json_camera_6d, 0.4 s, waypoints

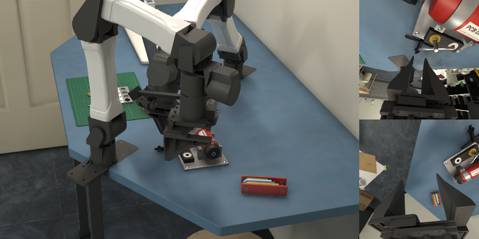R -18 60 1326, -3 86 51, 19 -50 85, 75. L -34 34 1508, -34 88 34, 43 46 -77, 24. Camera 846, 1 -86 -50
{"right": {"position": [-0.018, 0.060, 1.326], "rotation": [-0.982, -0.123, 0.143, 0.186, -0.496, 0.848], "gripper": 0.075}, "left": {"position": [-0.034, 0.034, 1.508], "rotation": [0.836, 0.115, 0.536, 0.434, 0.461, -0.774], "gripper": 0.024}}

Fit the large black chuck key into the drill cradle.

{"right": {"position": [-0.018, 0.060, 1.326], "rotation": [-0.982, -0.123, 0.143, 0.186, -0.496, 0.848], "gripper": 0.075}, "left": {"position": [-0.038, 0.037, 1.511], "rotation": [0.881, 0.183, 0.436, 0.302, 0.491, -0.817], "gripper": 0.024}}
